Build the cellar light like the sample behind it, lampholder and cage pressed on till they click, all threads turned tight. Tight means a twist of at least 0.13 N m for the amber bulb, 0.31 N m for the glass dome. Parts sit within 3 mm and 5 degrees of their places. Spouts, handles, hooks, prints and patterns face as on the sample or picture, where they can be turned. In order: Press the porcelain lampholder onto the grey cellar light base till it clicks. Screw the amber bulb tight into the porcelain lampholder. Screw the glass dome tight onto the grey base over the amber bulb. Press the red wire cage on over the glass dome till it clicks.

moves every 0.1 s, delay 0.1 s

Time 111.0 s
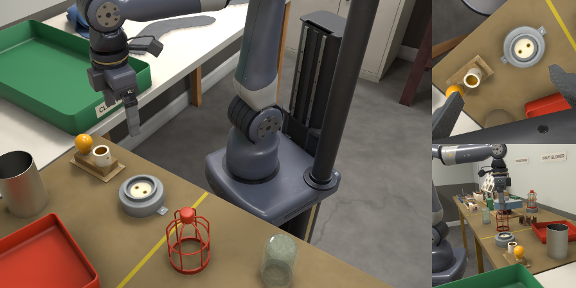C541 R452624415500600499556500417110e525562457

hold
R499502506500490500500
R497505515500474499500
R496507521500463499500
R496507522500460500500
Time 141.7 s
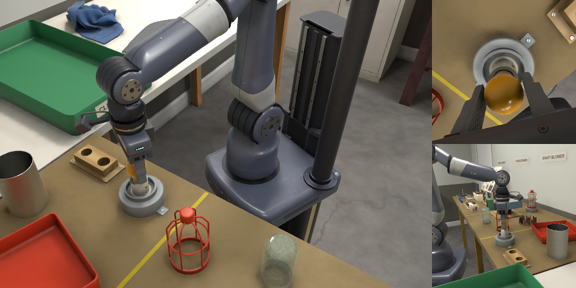C541 R457652404499600500454500589044e519562452

hold
R500500501500501500494
hold
R500500500500504500500
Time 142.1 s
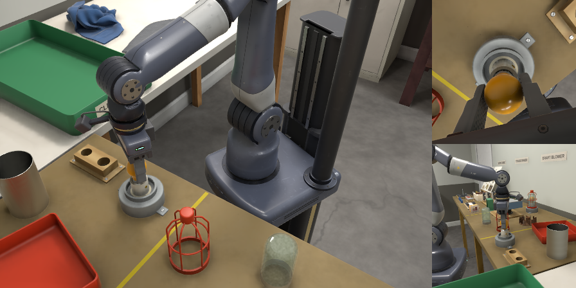C541 R457652404499600500454500589041e519562452

R500500500500522500500
R500501501500541500500
R500501501500549500500
R500501501500553500500
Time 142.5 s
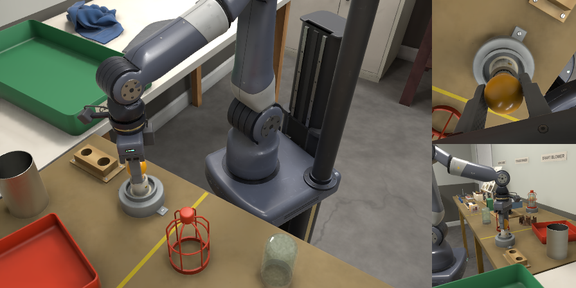C541 R457652404500600500494500600041e519562452

R500501500500553500500
R499501500500552501500
R499501501500553501500
R499501501500552501500
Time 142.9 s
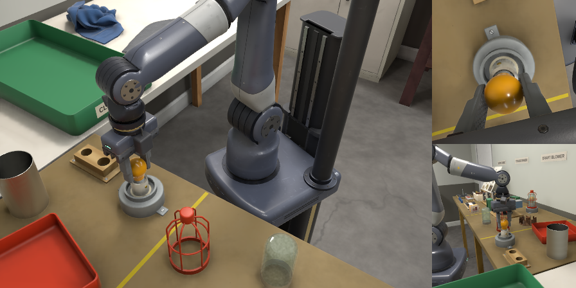C541 R457652404500600500567500574041e519562452

R499501501500553501500
R499501501500551501500
R499501501500552501500
R499501500500553501500
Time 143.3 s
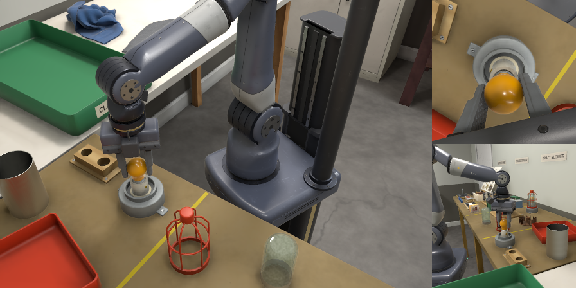C541 R457653404500600500600500505041e519562452

R499501500500552501500
R499501501501551501500
R499501501500553501500
R499501501500552501500
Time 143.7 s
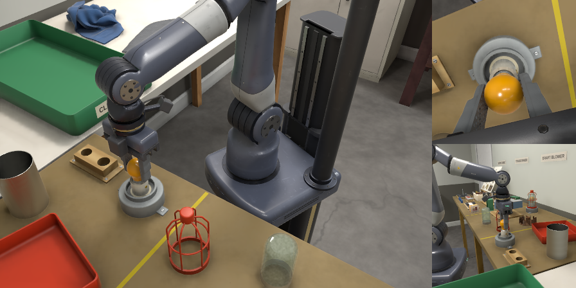C541 R457653404500600500566499425041e519562452

R500501501501552501500
R500501501501553501500
R500501501501553501500
R500501501501553501500
